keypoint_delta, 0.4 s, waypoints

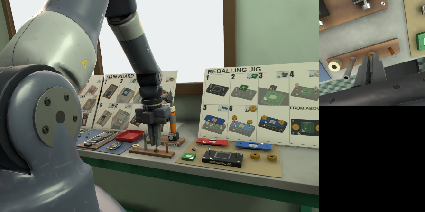R -35 268 697, 0 100 -1, 89 0 -45, 7. Base. Camera 313, -2 20 98, 100 8 0

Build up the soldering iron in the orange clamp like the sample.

R501492500506499498493500504 B500500500
